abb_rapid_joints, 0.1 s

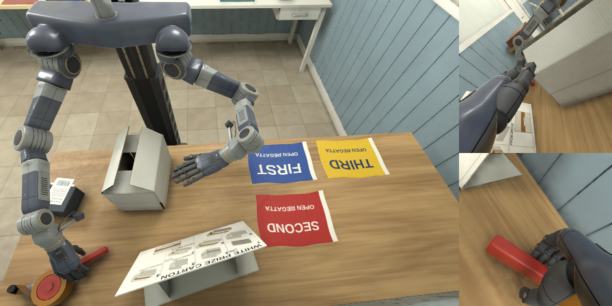R joints 18 62 -66 35 68 -44 -21, 701 -147 827, 0 0 -100, 87 49 0, 50, tips 15 13 125, 21 78 126, 4 78 125, -13 79 122, -28 90 109. L joints 74 66 -69 82 114 -88 -69, 452 291 1018, 6 -28 -96, -24 93 -29, 30, tips 56 -104 74, 27 -143 97, 4 -153 102, -18 -145 97, -40 -124 84. Torso joints 605. Base. Camera 833 351 1745, -54 6 -84, 6 100 3
T_ROB_R: MoveAbsJ [17.8,62.0,-66.2,35.2,67.8,-44.2,-20.7], vmax, fine, tool0;
T_ROB_R: g_MoveTo 49.7;
T_ROB_R: Set_thumb [14.9,13.4,124.7];
T_ROB_R: Set_index [20.5,78.2,125.5];
T_ROB_R: Set_middle [3.7,78.0,125.3];
T_ROB_R: Set_ring [-12.6,78.7,121.5];
T_ROB_R: Set_little [-27.5,90.1,108.9];
T_ROB_L: MoveAbsJ [74.2,66.0,-69.5,82.5,114.0,-87.9,-68.9], vmax, fine, tool0;
T_ROB_L: g_MoveTo 29.7;
T_ROB_L: Set_thumb [55.6,-103.7,73.8];
T_ROB_L: Set_index [26.5,-143.4,97.2];
T_ROB_L: Set_middle [4.4,-153.3,101.8];
T_ROB_L: Set_ring [-18.2,-145.2,97.3];
T_ROB_L: Set_little [-40.1,-124.2,83.9];
Set_torso [605.4];
Set_base [0.0,0.0,0.0];

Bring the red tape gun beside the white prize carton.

T_ROB_R: MoveAbsJ [17.3,61.6,-65.9,34.2,68.0,-43.4,-21.5], vmax, fine, tool0;
T_ROB_R: g_MoveTo 43.7;
T_ROB_R: Set_thumb [15.4,19.2,124.2];
T_ROB_R: Set_index [20.5,74.2,125.5];
T_ROB_R: Set_middle [3.7,76.1,125.3];
T_ROB_R: Set_ring [-12.6,78.3,121.5];
T_ROB_R: Set_little [-27.5,90.5,108.9];
T_ROB_L: Set_thumb [55.6,-103.7,73.7];
T_ROB_L: Set_index [26.5,-143.0,97.1];
T_ROB_L: Set_middle [4.4,-153.8,101.6];
T_ROB_L: Set_ring [-18.1,-145.4,96.5];
T_ROB_L: Set_little [-40.3,-123.8,83.9];
Set_base [-0.2,0.1,0.0];
